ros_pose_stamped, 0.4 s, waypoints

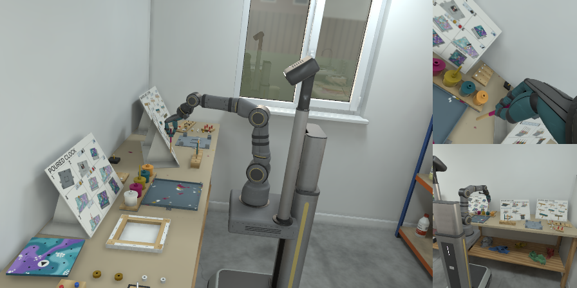R 498 -84 1070, 0 -1 -100, 98 -20 0, 0, tips 13 32 104, 18 40 105, 3 44 106. Base. Camera 225 1513 1625, 3 -94 -34, -99 -6 9
pose: {position: {x: 0.4984, y: -0.0839, z: 1.0704}, orientation: {x: 0.775, y: 0.632, z: -0.005, w: 0.003}}
gripper: {position: 0.0000}
thumb: {thumb_x: 0.0132, thumb_y: 0.0317, thumb_z: 0.1043}
index: {index_x: 0.0176, index_y: 0.0404, index_z: 0.1049}
middle: {middle_x: 0.0033, middle_y: 0.0440, middle_z: 0.1061}
base: {forward: 0.0000, left: 0.0000, turn_left: 0.000}

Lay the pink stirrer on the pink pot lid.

pose: {position: {x: 0.5543, y: 0.0204, z: 1.0699}, orientation: {x: 0.704, y: 0.711, z: -0.004, w: 0.003}}
gripper: {position: 0.0001}
thumb: {thumb_x: 0.0127, thumb_y: 0.0362, thumb_z: 0.1031}
index: {index_x: 0.0174, index_y: 0.0392, index_z: 0.1048}
middle: {middle_x: 0.0037, middle_y: 0.0400, middle_z: 0.1041}
base: {forward: 0.0000, left: -0.0002, turn_left: 0.000}
